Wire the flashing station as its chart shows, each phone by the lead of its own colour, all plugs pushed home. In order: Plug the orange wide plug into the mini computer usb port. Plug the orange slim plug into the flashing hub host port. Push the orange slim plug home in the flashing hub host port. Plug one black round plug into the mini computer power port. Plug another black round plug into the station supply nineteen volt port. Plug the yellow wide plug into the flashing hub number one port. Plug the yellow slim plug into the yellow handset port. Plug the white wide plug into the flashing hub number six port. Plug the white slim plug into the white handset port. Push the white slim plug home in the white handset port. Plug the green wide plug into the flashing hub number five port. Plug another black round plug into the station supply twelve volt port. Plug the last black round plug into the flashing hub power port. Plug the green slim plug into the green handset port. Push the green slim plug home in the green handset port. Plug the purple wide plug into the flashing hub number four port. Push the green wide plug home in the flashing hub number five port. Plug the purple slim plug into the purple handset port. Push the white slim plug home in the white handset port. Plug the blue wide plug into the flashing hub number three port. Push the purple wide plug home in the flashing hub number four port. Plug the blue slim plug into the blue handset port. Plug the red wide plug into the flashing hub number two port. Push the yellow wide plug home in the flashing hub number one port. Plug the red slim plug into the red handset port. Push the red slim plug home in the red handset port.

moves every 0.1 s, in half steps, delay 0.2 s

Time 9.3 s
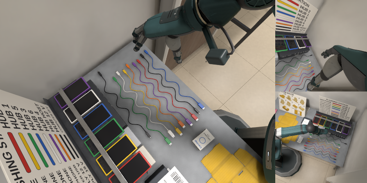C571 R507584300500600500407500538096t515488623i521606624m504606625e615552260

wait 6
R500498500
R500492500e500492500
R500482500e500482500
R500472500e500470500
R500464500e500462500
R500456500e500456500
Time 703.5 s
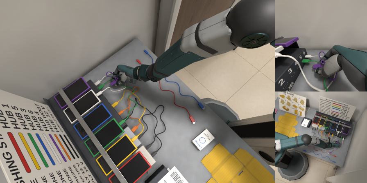C571 R460669315436567462449500586005t515531625i516558626m506544567e552559301

hold
hold
hold
hold
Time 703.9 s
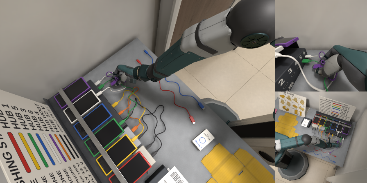C571 R460669315436567462449500586005t515531625i516558626m506544567e552559301

hold
hold
hold
hold
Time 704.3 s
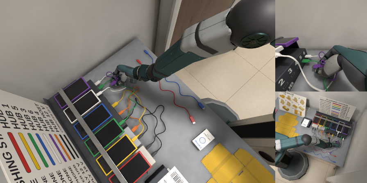C571 R460669315436567462449500586005t515531625i516558626m506544567e552559301

hold
hold
hold
hold
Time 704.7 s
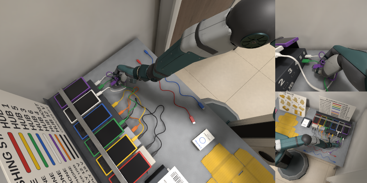C571 R460669315436567462449500586005t515531625i516558626m506544567e552559301

hold
hold
hold
hold
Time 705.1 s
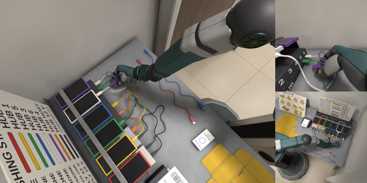C571 R460669315436567462449500586005t515531625i516558626m506544567e552559301

hold
hold
hold
hold
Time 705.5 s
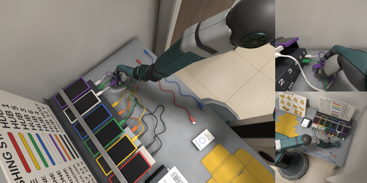C571 R460669315436567462449500586005t515531625i516558626m506544567e552559301

hold
hold
hold
hold
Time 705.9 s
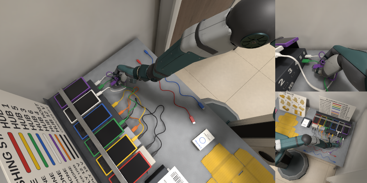C571 R460669315436567462449500586005t515531625i516558626m506544567e552559301

R510480506497504504500t501508498i501491498m500500499
R521460514495506507500t501509497i501490497m500500498
R528448517496508509500
R528450517496508509500t502511497i502488496m500500497
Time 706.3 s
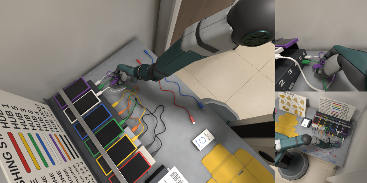C571 R461668315436566462449500586005t514531625i516558626m506544567e552558301

R525452516496508509500t502513497i502487496
R526452513494508510500t502515496i503486495
R526446511496506509500t502516495i503484494m500501499
R526440506495506507500t502518495i503482493m500501499
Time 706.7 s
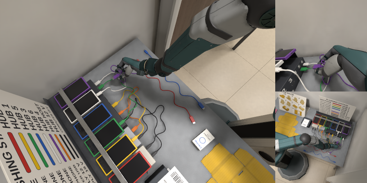C571 R467656319429560464455500589004t514531625i516557626m506544564e554548303

R527430499497504506500
R527420492497502506500t503517495
R526414486497502506500
R525412484497500506500
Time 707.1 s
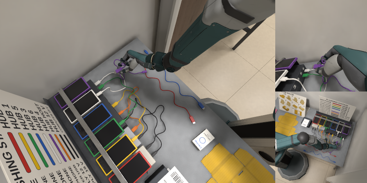C571 R472643320424555465458500591002t513533624i517555626m506545563e556537304

R526412481498500505500
R526412481498500505500
R526412481497500506500
R524412482
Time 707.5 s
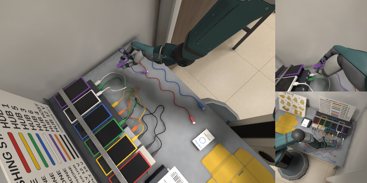C571 R478625317422551465459500591002t513533624i517555626m506545563e563521301

R523414480497500504500
R523414480497498504500
R522418479t503515496i502485495
R521420480t503513496i501487495
